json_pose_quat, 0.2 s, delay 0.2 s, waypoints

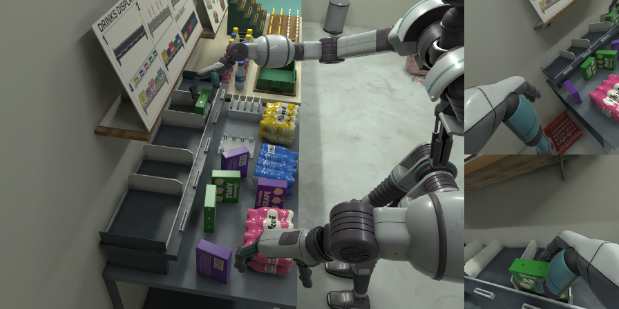R 834 -202 222, -2 68 -73, 100 2 -1, 32, tips 21 32 153, 28 84 155, 6 84 155. L 494 650 362, -1 1 -100, -98 19 1, 119, tips 21 14 152, 30 -130 154, 6 -130 154. Base. Camera 562 1095 1089, 8 -74 -67, -99 -15 5
{"right": {"position": [0.834, -0.202, 0.222], "rotation": [0.264, -0.655, -0.662, -0.252], "gripper": 0.032, "thumb": [0.021, 0.032, 0.153], "index": [0.028, 0.084, 0.155], "middle": [0.006, 0.084, 0.155]}, "left": {"position": [0.494, 0.650, 0.362], "rotation": [0.000, 0.638, -0.770, -0.008], "gripper": 0.119, "thumb": [0.021, 0.014, 0.152], "index": [0.030, -0.130, 0.154], "middle": [0.006, -0.130, 0.154]}, "base": [0.000, 0.000, 0.000]}

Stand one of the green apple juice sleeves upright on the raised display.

{"right": {"position": [0.830, -0.203, 0.220], "rotation": [0.265, -0.656, -0.661, -0.250], "gripper": 0.017, "thumb": [0.023, 0.066, 0.141], "index": [0.028, 0.059, 0.147], "middle": [0.007, 0.071, 0.150]}, "left": {"position": [0.494, 0.649, 0.362], "rotation": [0.000, 0.637, -0.771, -0.008]}, "base": [0.000, 0.000, -0.001]}
